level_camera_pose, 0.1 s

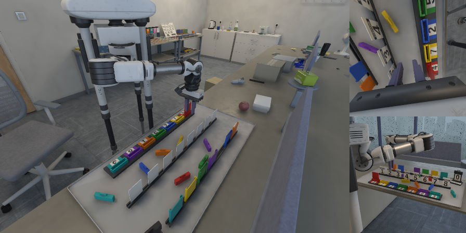R 87 436 700, 0 100 0, -79 0 62, 26. Base. Camera 567, 1 56 83, 100 -2 0
R522609425500600500421500562026 B500500500

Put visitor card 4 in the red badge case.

R522609412500600500421500562026
